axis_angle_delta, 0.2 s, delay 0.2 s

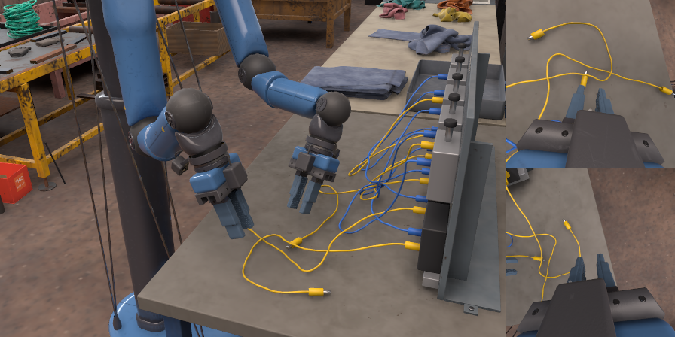R 408 -441 172, 38 -3 -93, -9 -100 0, 24. L 444 -202 84, -19 -46 -87, -92 39 0, 24. Base. Camera 732 -1136 681, -35 82 -46, 93 37 -4

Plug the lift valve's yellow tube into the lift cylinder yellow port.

right position: 0.0 0.0 0.0
left position: 0.9 -1.5 -2.3; rotation: -0.13 0.03 -0.99 3.5
base: 0.0 0.0 0.0
